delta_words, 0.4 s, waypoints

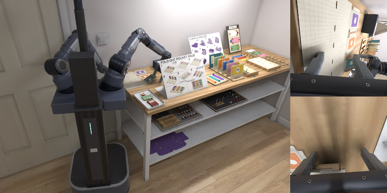R 118 918 1735, -32 93 -19, 49 -1 -87, 98. L -166 901 1751, 77 50 41, 44 -87 24, 64. Base. Camera 945, 1 53 84, 100 -2 0

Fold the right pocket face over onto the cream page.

R left 13 up 36 near 1 tipnear 3 ccw 16 tipleft 4 open 1 L right 1 down 4 tipaway 0 open 2 B500500500
